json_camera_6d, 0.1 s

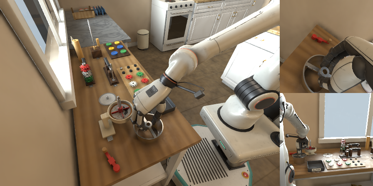R 37 130 573, 1 74 68, -92 27 -28, 23, tips 21 45 176, 34 89 178, 9 88 177, -14 61 80, -31 60 72. Camera 1414, -1 -72 -70
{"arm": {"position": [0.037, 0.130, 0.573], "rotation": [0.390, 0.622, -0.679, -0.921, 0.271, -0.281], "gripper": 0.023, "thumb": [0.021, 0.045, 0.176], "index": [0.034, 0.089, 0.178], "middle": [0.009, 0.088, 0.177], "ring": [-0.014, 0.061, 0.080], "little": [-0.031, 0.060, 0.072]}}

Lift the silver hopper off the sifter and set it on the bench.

{"arm": {"position": [0.037, 0.130, 0.573], "rotation": [0.390, 0.622, -0.680, -0.921, 0.270, -0.281], "gripper": 0.007, "thumb": [0.022, 0.054, 0.174], "index": [0.033, 0.083, 0.176], "middle": [0.009, 0.085, 0.176], "ring": [-0.014, 0.060, 0.079], "little": [-0.031, 0.060, 0.072]}}
